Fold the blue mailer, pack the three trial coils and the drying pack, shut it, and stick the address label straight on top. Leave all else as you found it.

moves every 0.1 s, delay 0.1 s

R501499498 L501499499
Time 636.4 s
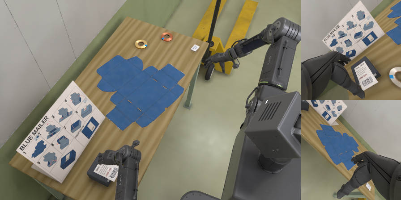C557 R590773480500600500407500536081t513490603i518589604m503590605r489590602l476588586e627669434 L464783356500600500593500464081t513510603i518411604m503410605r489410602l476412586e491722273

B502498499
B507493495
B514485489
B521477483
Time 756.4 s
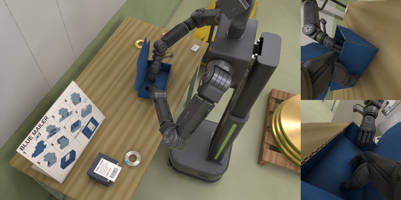C557 R514831513500600500464500407057t513506605i518574605m504577605r490578602l477579590e579764572 L503827474453587515478504403025t517475603i518439606m503438605r490438602l477436592e533769376

Lt498504501
Lt497506501
R503499502500501500500i500504500 L500492500500500497500t497508501i500497500m500497500r500496500l500497500
R504478502500503500500t500495500i500505500m500502501r500501500 L500474500500501487500
R505456502500506500500t500494500i500506500m500503501r500502500l499503499e506481517 L499455498499501478500
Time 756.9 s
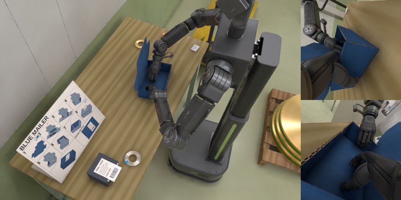C557 R514831513500600500463500407061t513504605i518576605m504578605r490578602l477579590e580763573 L503825474454587515478505403034t514483604i518437606m503437605r490437602l477435592e531767376

R505437501500507500500t500495500r500503500e506473521 L499444494499500471500t499502500
R512438505500510500500i500502500e512472523 L497446482498497470500
R524449517500516500500 L493460461497489474500
R537466531500523500500 L488477441495483480500
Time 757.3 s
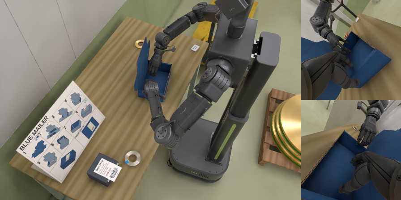C557 R516812514500600501455500411070t513498605i518580605m504580606r490581602l476581589e584754581 L503809471483598513482510402038t513486604i518436606m503435605r490435602l477433592e523753371

R549485544500529500500 L486491428494479485500
R556499551499532500500 L484499424494479489500
R559508555499533499500 L483504423495480492500
R559510556500533499500 L481507423496482494500
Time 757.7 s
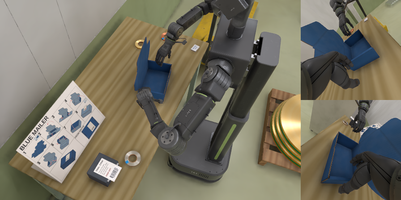C557 R529806526499600500431500427070t513498605i518581605m504580606r490581602l476581589e602746588 L499805451497600506503506400038t513486604i518436606m503435605r490435602l477433592e529742360

R558511555500533499500 L480510422498485496500
R558510555501533500500 L480512422499487498500
R558510554500532500500 L480513422500488499500
R559509554500532500500 L481513422501488499500
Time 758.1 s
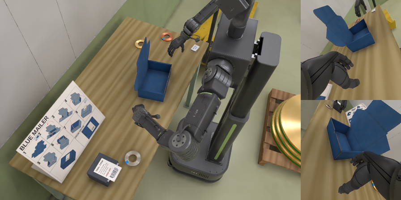C557 R551810548500600500407500464070t513498605i518581605m504580606r490581602l476581589e627724591 L492808421502600504524503403038t513486604i518436606m503435605r490435602l477433592e539727349

R559509553500532500500 L481513423501488499500
R557509552500532500500 L481512426501489499500
R552509549500530500500e525475489 L482511432501490500500
R544507542500526500500e522485489 L486509442501491500500
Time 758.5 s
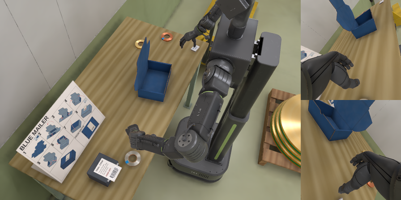C557 R571813567500600500400500501070t513498605i518581605m504580606r490581602l476581589e635710588 L485813395503600505537504407038t513486604i518436606m503435605r490435602l477433592e542723347

R532506530500519500500 L490507458500493500500
R521504519500512500500 L494505473
R511502510
L499501495
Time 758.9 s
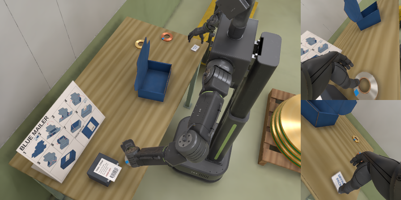C557 R581815576500600500402500521070t513498605i518581605m504580606r490581602l476581589e640707586 L482815381503600506544505410038t513486604i518436606m503435605r490435602l477433592e542723347

hold
hold
R500511500i500501500m500501500l500501500
R501523500
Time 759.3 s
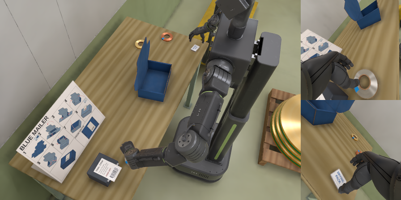C557 R582815577500600500403500523070t513498605i518581605m504580606r490581602l476581589e640707586 L481815380503600506544504410038t513486604i518436606m503435605r490435602l477433592e542723347

R501532501
R502534501
R501533501
R501530500
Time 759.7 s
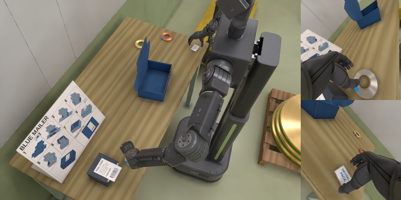C557 R582827578500600500403500523071t513498605i518582605m504581606r490581602l477581589e635717589 L481815380503600506544504410038t513486604i518436606m503435605r490435602l477433592e542723347

R501521499
hold
hold
hold
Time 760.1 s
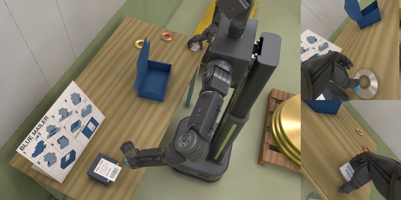C557 R582832577499600500403499523071t513498605i518582605m503581605r490581602l477581589e633721590 L481815380503600506544504410038t513486604i518436606m503435605r490435602l477433592e542723347

hold
Rt500502500i500497500m500497500r500498500l500497501
Rt500504500i500495500m500495500r500495500l500495502
Ri500495500l500495502
Rt500504500i500495500m500494500r500495500l500495501
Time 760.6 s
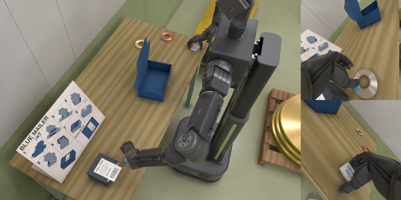C557 R582832577499600500403499523068t513499605i518578605m503581605r490578602l477576591e632721590 L481815380503600506544504410038t513486604i518436606m503435605r490435602l477433592e542723347

Rt500504500i500495500r500495500l500495500
Rt500504500i500495500m500494501r500495500
R501501501t500505500i500495500m500495501r500495500l500497499
Rt500505500i500495500m500495500r500495500l500496500
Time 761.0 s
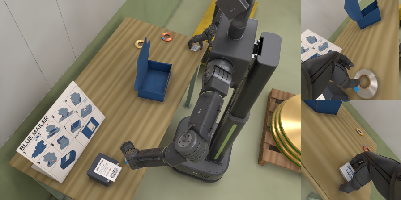C557 R582832577500600500403499523060t512502605i518573605m503576605r490572602l477570592e632721590 L481815380503600506544504410038t513486604i518436606m503435605r490435602l477433592e542723347

Rt500505500i500495500m500495500r500495500l500495500
Rt500505500i500495500m500495500r500495500l500494500
Rt500505500i500495500m500495500r500495500l500495500
Rt500505500i500495500m500495500r500495500l500495500
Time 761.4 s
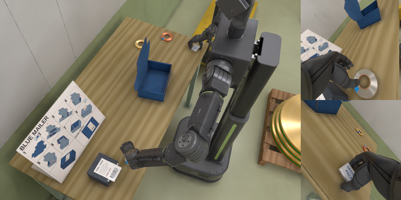C557 R582832577500600500403500523051t512506604i518568605m503572605r490566602l477564592e632721590 L481815380503600506544504410038t513486604i518436606m503435605r490435602l477433592e542723347

Rt500505500i500495500m500495500r500495500l500495500
Rt500505500m500495500r500495500l500495500
Rt500505500i500495500m500495500r500495500l500495500
Rt500506500i500495500m500495500r500495500l500495500
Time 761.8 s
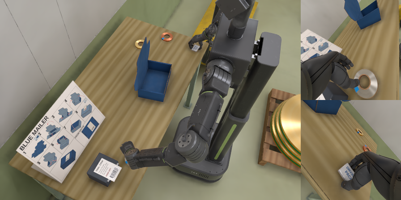C557 R582832577500600500403500523044t512510604i518566605m503566605r490560602l477558592e632721590 L481815380503600506544504410038t513486604i518436606m503435605r490435602l477433592e542723347

Ri500495500m500496500r500495500l500495500
Rt500506500i500495500m500495500r500495500l500495500
Rt500506500i500495500m500496500r500495500l500495500
Rt500506500i500494500m500496500r500494500l500495500
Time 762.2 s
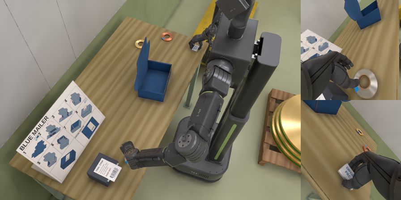C557 R582832577500600500403500523036t512513605i518564606m503560605r490554602l477551592e633721590 L481815380503600506544504410038t513486604i518436606m503435605r490435602l477433592e542723347

Rt500507500i500494500m500496501r500494500l500495500
Ri500493499m500495500r500494499l500495500
Rt500508500i500493500m500495500r500493499l500495500
Rt500508500i500493500m500494500r500494499l500495500
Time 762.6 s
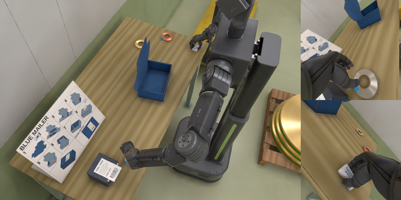C557 R582832577500600500403500523030t512515605i518561606m503556606r489549603l476546592e633721590 L481815380503600506544504410038t513486604i518436606m503435605r490435602l477433592e542723347

Rt500509500i500494500m500495500r500494500l501495500
Rt500511499i500492499m500494500r500494500
Rt500512499i500491499m500494499r500494500
Rt500513498i500492499m500494499
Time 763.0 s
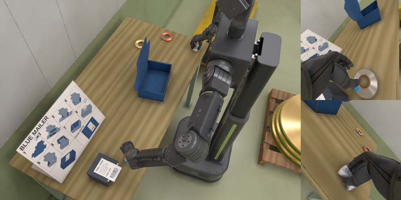C557 R582831577500600500403500523020t512518606i518554606m503549606r489542603l477540592e633721590 L482815380503600506544504410038t513486604i518436606m503435605r490435602l477433592e542723347

Rt500513499i500493500m500494500
Rt500513499i500493500m500495500r501498499
Rt500508498i500493499m500494499
Rt500508498i500491498m500493499
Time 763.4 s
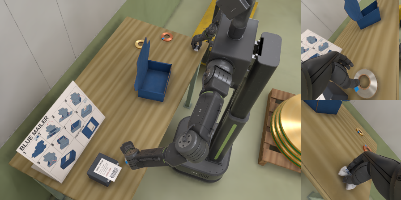C557 R582831577501600500403501523014t513520607i518548607m503544606r489540603l477539592e633721590 L482815380503600506544504410038t513486604i518436606m503435605r490435602l477433592e542723347

Ri500491498
hold
Rt501515498i499496499m501497499
Rt501522495i499495498m501496498
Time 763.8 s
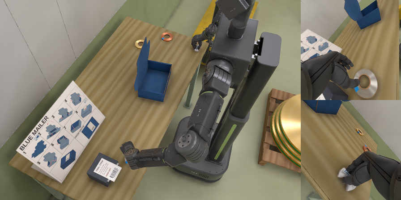C557 R582831577500600500403500523010t512518606i518541605m503540606r490539602l477539592e633721590 L481816380503600506544504410038t513486604i518436606m503435605r490435602l477433592e542723347

Rt502527493i499492497m501494497
Rt502527492
hold
R501499501i498491496
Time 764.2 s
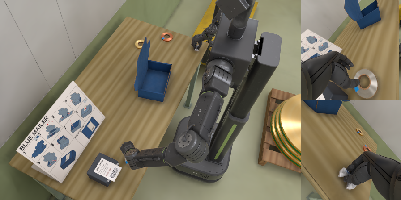C557 R582831577500600500403500523006t511522606i519542605m503540606r490539602l477539592e633721590 L482815380503600506544504410038t513486604i518436606m503435605r490435602l477433592e542723347

R501493501
R501478501t503524493
R499463498500499500500
R490454489500494500500
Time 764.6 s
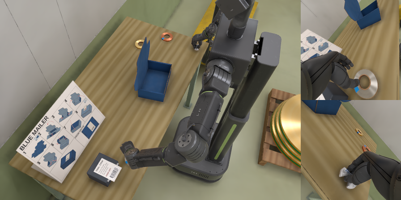C557 R582828578500600500403500523006t511524606i518543606m502542607r490539603l477539592e636716589 L481815380503600506544504410038t513486604i518436606m503435605r490435602l477433592e542723347

R478454478500487500500m502492496
R463463466500478500500
R452473457500471500500
R445480451499468500500
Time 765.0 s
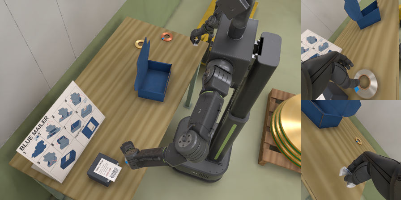C557 R574813570501600501400501507006t511524606i518543606m504542607r490539603l477539592e636710588 L482815380503600506544504410038t513486604i518436606m503435605r490435602l477433592e542723347

R443483449499467500500
R442484448499466501500
R443485448499465501500
R443488447499464501500
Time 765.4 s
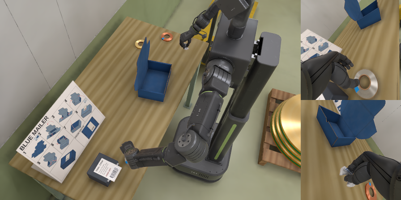C557 R554808553501600501405501469006t511524606i518543606m504542607r490540603l477539592e627723591 L481815380503600506544504410038t513486604i518436606m503435605r490435602l477433592e542723347

R443490446499464501500e456577493
R443493445499463501500
R443495445499462501500
R444497446500462501500
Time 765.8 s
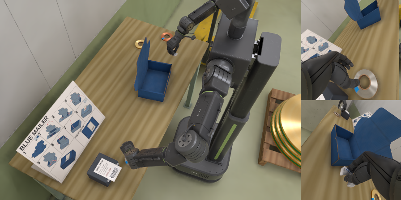C557 R535805535501600500426501433006t511524606i518543606m504542607r490540603l477539592e610748588 L481815380503600506544504410038t513486604i518436606m503435605r490435602l477433592e542723347

R447501448500464501500
R458516459500471501500
R471532472500480501500
R486546486
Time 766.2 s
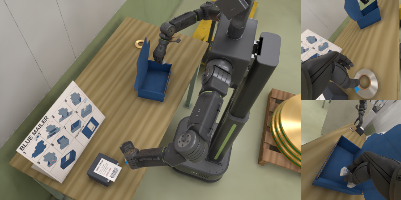C557 R517807518501600500458500409006t511524606i518543606m504542607r490540603l477539592e587761577 L481816380503600506544504410038t513486604i518436606m503435605r490435602l477433592e542723347

R496552495500496501500
R501548500
R502539501
R502529501
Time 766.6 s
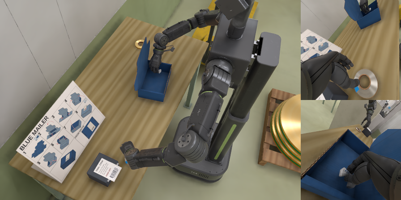C557 R515824516501600500464500407006t511524606i518543606m504542607r490540603l477539592e585767572 L481815380503600506544504410038t513486604i518436606m503435605r490435602l477433592e542723347

R502521501
R501513500
hold
hold
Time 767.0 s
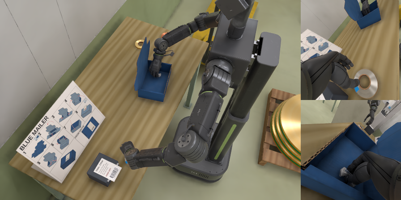C557 R515831515500600500464500407005t511524606i518542606m504542607r490539602l477539592e585769570 L481815380503600506544504410038t513486604i518436606m503435605r490435602l477433592e542723347

hold
hold
Rt503520494i499493497m500494497r499502500l499503500
R502501502t502509497i500504500m499507500r499507500l498508501
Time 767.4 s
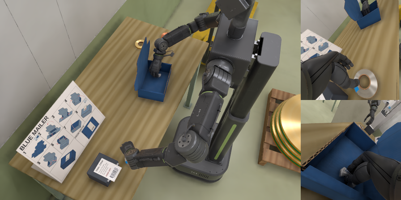C557 R515831515500600500464500407005t511524606i518542605m504541606r490539602l477539592e585769570 L481816380503600506544504410038t513486604i518436606m503435605r490435602l477433592e542723347

Rt502495499i500517501m499517500r499521501l498523501
Rt502490499i500519500m499520500r500521501l500523500
Rt502490499i500517499m500515499r501514500l502517499
Rt501492499i500514498m500513498r501509499
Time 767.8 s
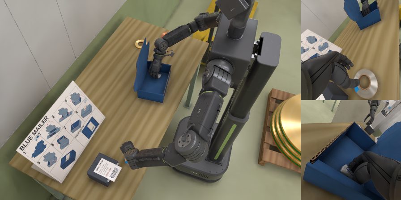C557 R515831516500600500464500407023t512519605i518555606m503555606r489556603l475559593e585769570 L481815380503600506544504410038t513486604i518436606m503435605r490435602l477433592e542723347

R501500501t501494499i500512498m500511498l501503499
Rm500506499
Ri500500501m500499501
Rt499500500i500495501
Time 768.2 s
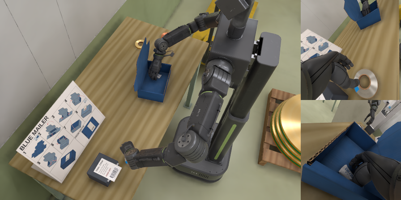C557 R515831516500600500464500407045t513512604i518570604m503569604r490565602l477566592e585769570 L481816380503600506544504410038t513486604i518436606m503435605r490435602l477433592e542723347

Rt499502501i500494501m500497501
Rt500514499i500494500m500498500
Rt502529494i499488499m500494499
Rt503535488i499484497m500491498r500496500l500497500
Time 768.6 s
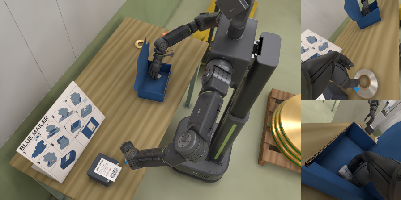C557 R515831516500600500464500407033t513518604i518563605m503565605r490565602l477566591e585769570 L481815380503600506544504410038t513486604i518436606m503435605r490435602l477433592e542723347

R501499500t499490501i500503500m500501500r500500499l500501500
R501498500t499476504i501508501m500504501r500501500l500501500
R500487497t500472504i501508501m500505501r500502500
R499470493t500486501
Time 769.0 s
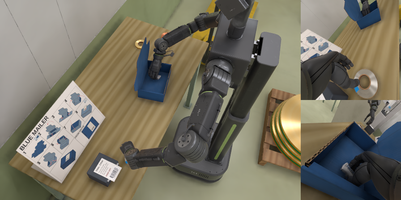C557 R515831515500600500464500407035t512517604i518564605m503564605r489565602l477567592e585769570 L481815380503600506544504410038t513486604i518436606m503435605r490435602l477433592e542723347

R498454488t500499500i500499500m500500501
R497444485t500505500m500499500
R500446497500502500500m500499500
R506453521499506499500
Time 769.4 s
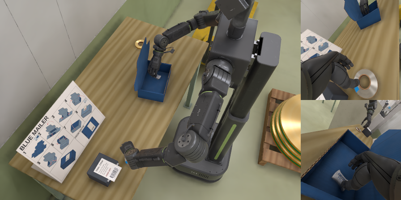C557 R514816511500600500464500407041t513512604i518565605m503565605r489565602l477567591e583765573 L481815380503600506544504410038t513486604i518436606m503435605r490435602l477433592e542723347

R512468548499510499500e527473530
R518482568498513499500t500501500
R520494579498515500500
R521499583498515500500
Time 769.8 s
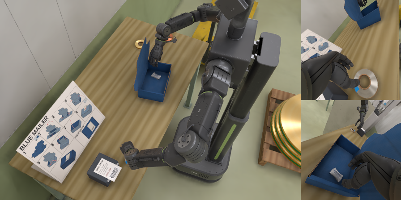C557 R517805527500600499453499412039t513513604i518565605m503564605r490565602l477567591e595755583 L481816380503600506544504410038t513486604i518436606m503435605r490435602l477433592e542723347

R520502584498515500500
R520504584499515499500
R519507584499514499500
R518511583499514499500
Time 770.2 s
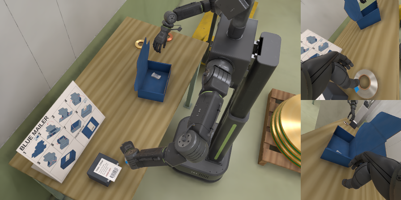C557 R524806555500600496438497421038t513514604i518565605m503564605r489565602l477567591e609746589 L481815380503600506544504410038t513486604i518436606m503435605r490435602l477433592e542723347

R517514583499513500500
R516517582499513500500
R515517579499512500500
R513517572499510500500e492506498
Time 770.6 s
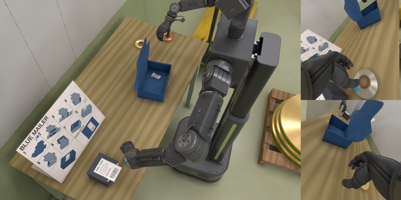C557 R529810580500600495428496431038t513514604i518565605m503564605r489565602l477567591e613744590 L481815380503600506544504410038t513486604i518436606m503435605r490435602l477433592e542723347

R511514558499508499500
R508511541500506499500
R505506524
R503503511501502500500
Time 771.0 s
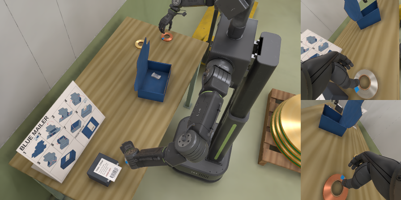C557 R532815602500600492421495439038t513514604i518565605m503564605r489565602l477567591e610746589 L481815380503600506544504410038t513486604i518436606m503435605r490435602l477433592e542723347

hold
hold
hold
R497511496t500501500i500499500
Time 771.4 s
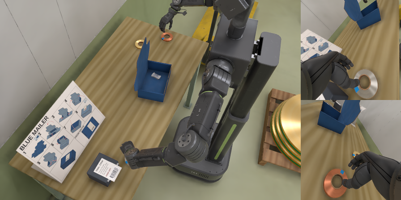C557 R533816605500600493420496440038t513514604i518565605m503564605r490565602l477567591e609746589 L481815380503600506544504410038t513486604i518436606m503435605r490435602l477433592e542723347

R493522494
R489531491
R489532491
R492532494
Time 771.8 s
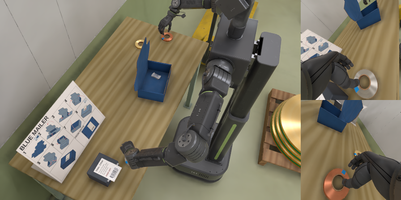C557 R531821603500600493420496440037t513514604i518564605m503564605r489565602l477567591e606750587 L481815380503600506544504410038t513486604i518436606m503435605r490435602l477433592e542723347

R497530497
R500521499
hold
hold
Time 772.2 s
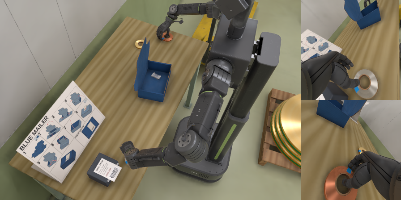C557 R529831602500600493420495440037t513514604i518564605m503564605r489565602l477567591e600757583 L481815380503600506544504410038t513486604i518436606m503435605r490435602l477433592e542723347

hold
R501504500
Rt500502500i500497500m500497500r500497500l500496500
Rt500504500i500495500m500495500r500495500l500494500
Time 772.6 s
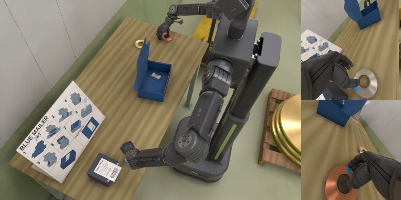C557 R529832602500600494420496440037t513514604i518564605m503564605r489565602l477567591e600757583 L481816380503600506544504410038t513486604i518436606m503435605r490435602l477433592e542724347

Ri500495500m500495500r500495500l500494500
Rt500504500i500495500m500495500r500495500l500494500
Rt500504500i500495500m500495500r500495500l500495500
Ri500497500m500495500r500495500l500495500
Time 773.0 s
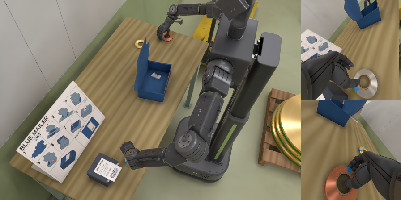C557 R529832602500600494420497440031t513515604i518558606m503558605r490559602l477559592e600757583 L482815380503600506544504410038t513486604i518436606m503435605r490435602l477433592e542724347

Rt500500501i500501500m500495500r500495500l500495500
Ri500502500m500495500r500495500l500495500
Rm500495500r500495500l500495500
Rm500494500r500495500l500495500
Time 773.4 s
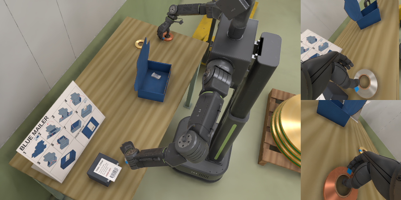C557 R529831602500600494420497440028t513514605i518557606m503552606r490552602l477553592e600757583 L481816380503600506544504410038t513486604i518436606m503435605r490435602l477433592e542723347

Rm500494500r500495500l500495500
Rt500501500m500494500r500495500l500495500
Rm500494500r500495500l500495500
Rt500513498i500495499m500498499r500499500l501500500
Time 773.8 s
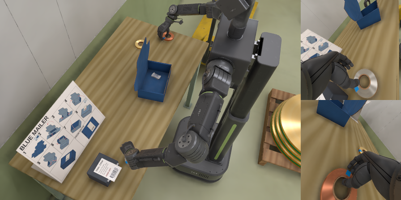C557 R529831602500600494420497440025t513514605i518558606m503546606r489547602l476547592e600757583 L481816380503600506544504410038t513486604i518436606m503435605r490435602l477433592e542723347

Rt502528492i499487496m501495496
Rt504540484i499481493m501492494r500501500l500502500
R501503499t504538483i499484493m501488493
R500499499t503536484i499485494m501484493r500498500l500499500
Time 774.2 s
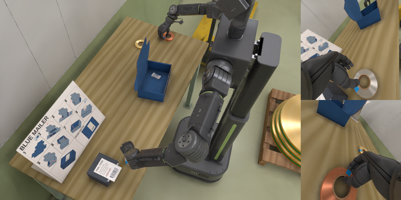C557 R529832602500600494420497440015t514521604i517549603m504547605r489546602l477547592e600757583 L482815380503600506544504410038t513486604i518436606m503435605r490435602l477433592e542723347

R500493499m500484492
R501479499
R501463497t500534484i502483493
R501453486500498500500
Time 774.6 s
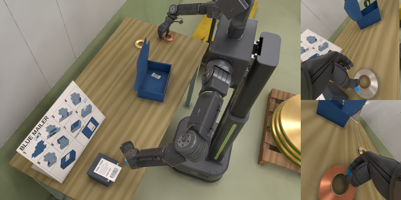C557 R528829602500600493420496440013t517523604i515550604m503546606r489544602l477546592e603754585 L481815380503600506544504410038t513486604i518436606m503435605r490435602l477433592e542723347

R499451470500496500500
R497459451501494500500e520473511
R495468436501492500500e515479508
R495476427501491500500e508486505
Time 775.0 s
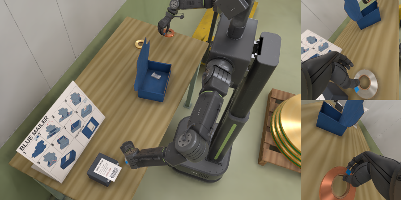C557 R528814591500600495423497437013t515522604i520549604m503547606r489544602l477546592e611745589 L482815380503600506544504410038t513486604i518436606m503435605r490435602l477433592e542723347

R494480424500491500500e502494502
R493482423500491500500e494500500
R491484423500491500500
R488488423500492500500
